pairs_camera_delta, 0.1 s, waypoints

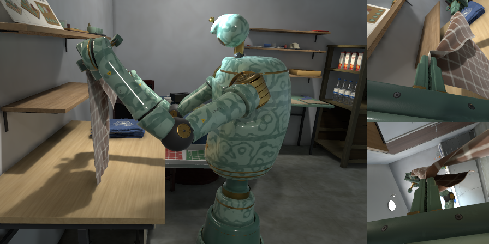R -316 -169 1252, -22 28 -93, 7 96 27, 2. L -300 -186 899, -40 -7 91, 43 87 25, 2. Base. Camera 1397, 5 -96 -26

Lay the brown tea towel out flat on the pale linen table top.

R: position x=+1 y=+1 z=+1 rotation rx=+0.1 ry=+3.6 rz=-7.5 grip=-2 | L: position x=+0 y=+2 z=+0 rotation rx=-0.4 ry=+0.0 rz=-4.0 grip=-1 | base forward=+0 left=+0 turn_left=+0.0
